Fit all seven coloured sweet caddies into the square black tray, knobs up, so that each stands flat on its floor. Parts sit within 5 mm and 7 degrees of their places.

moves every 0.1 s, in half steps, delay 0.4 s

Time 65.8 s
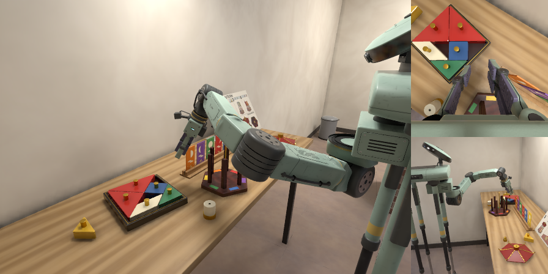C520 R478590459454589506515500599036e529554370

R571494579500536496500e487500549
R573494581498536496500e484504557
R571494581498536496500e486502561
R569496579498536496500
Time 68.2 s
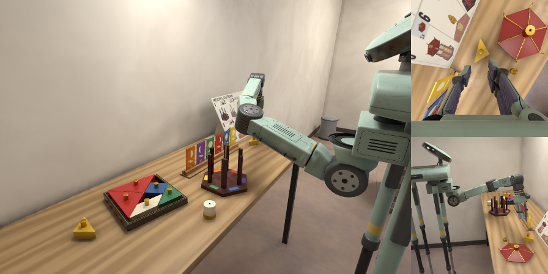C520 R571591565508595531597499475036e542560462

hold
R500502500
R498500498
R498500500
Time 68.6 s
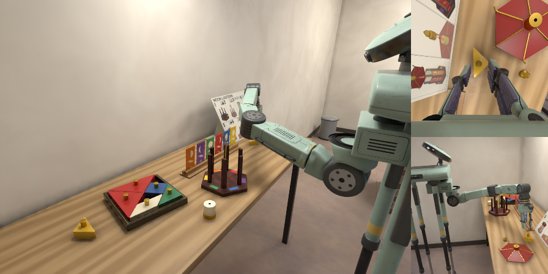C520 R573605573515595526588499452036e548567471

R500508502502500500492
R502524506
R501536508
R503540508
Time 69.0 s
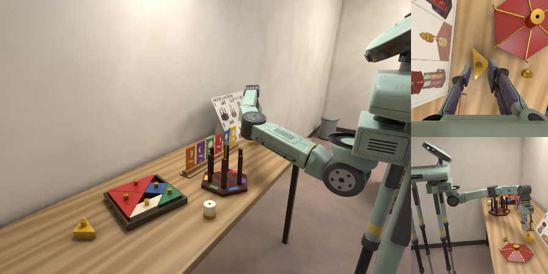C520 R573606574515595526587499450036e548568471

R504532506
R502520504500500502500
R502512502500500502484
R502506502
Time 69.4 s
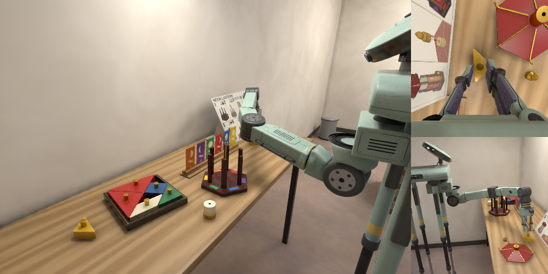C520 R573611575515595527587500450028e548571471

hold
hold
R498500500500500500493
hold
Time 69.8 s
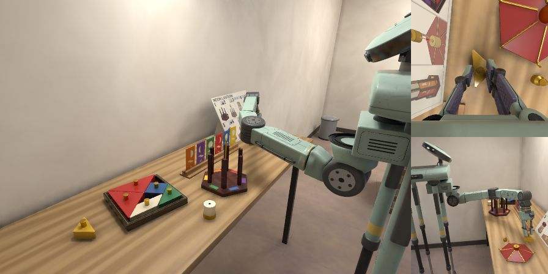C520 R574616576515595527587501450026e548573472

hold
R500500500500500500504
hold
hold
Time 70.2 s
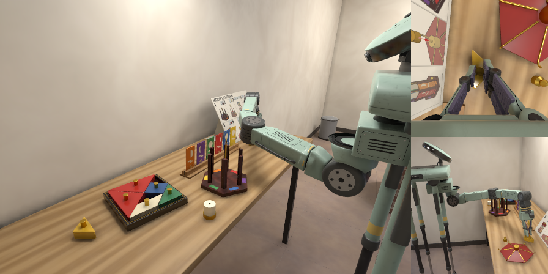C520 R574616576515595527587501450015e548573472

R500478500
R500454498500500498500
R503432492
R499420484500498500500
R486408465500492500500
R472408446500484500500
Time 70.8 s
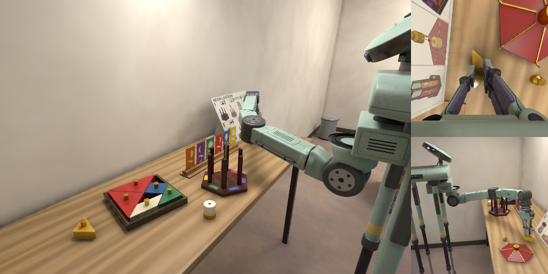C520 R573613576515595527587500450015e548572472

R455426427498474500500
R444452414498464500500
R434472407498460500500
R430482405498458500500e444488406
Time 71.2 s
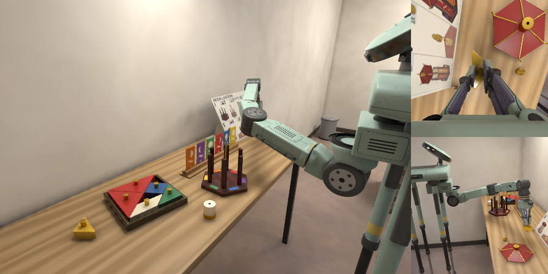C520 R572595570514595528589500454015e548564469

R430484405498458498500
R430486405498458498500
R430486405498456500500
R430486405498456500500
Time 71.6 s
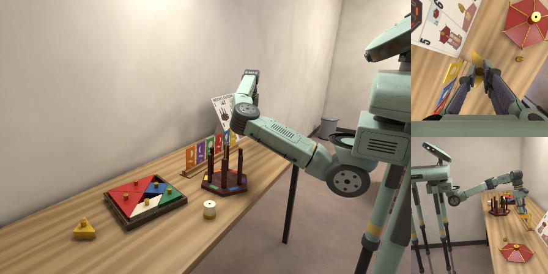C520 R558585551506595531598501480015e536556452

R430484403498456500500
R428484401498456500500
R428484403498456500500
R430484405498456500500e498494416
